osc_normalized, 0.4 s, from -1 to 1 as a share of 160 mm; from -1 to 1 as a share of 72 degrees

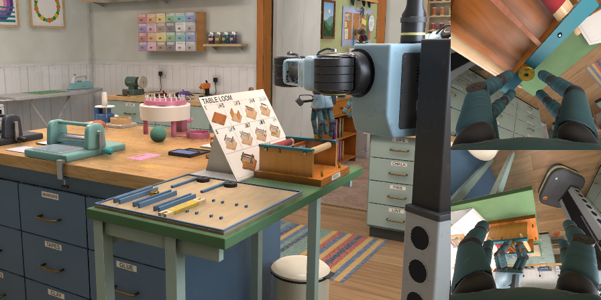R 522 -262 188, -14 46 -88, -95 -30 0, 112, tips 19 -66 131, 19 66 131, -19 66 131, -19 -66 131. L 517 -82 137, -3 -7 -100, 94 -35 -1, 36, tips 19 26 131, 19 -26 131, -19 -25 131, -19 26 131. Base. Camera -1029 1111 435, 87 -46 -18, -47 -89 0

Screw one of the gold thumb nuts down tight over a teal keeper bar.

[0.000, 0.000, 0.000, 0.000, 0.000, 0.000, -1.00, 0.000, 0.000, 0.000, 0.000, 0.000, 0.000, 0.000, 0.000, 0.000, 0.000, 0.000, 0.000, 0.091, 0.027, 0.002, -0.001, -0.005, 0.684, 0.36, 0.000, 0.000, 0.000, 0.000, 0.000, 0.000, 0.000, 0.000, 0.000, 0.000, 0.000, 0.000, 0.000, 0.000, 0.000]
